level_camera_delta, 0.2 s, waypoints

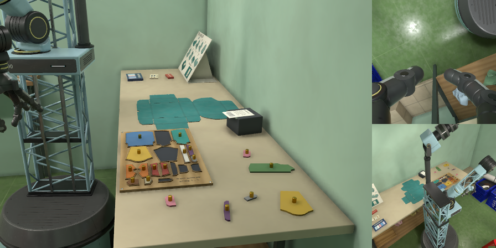R -601 444 1171, 0 100 -1, 33 0 94, 29, tips 0 -27 176, 30 125 157, 0 25 178, -30 125 157. Base. Camera 582, 0 36 93, 100 0 0

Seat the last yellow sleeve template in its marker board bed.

R500500499500500500501t500500500i500499501m500500500r500499500 B545500500
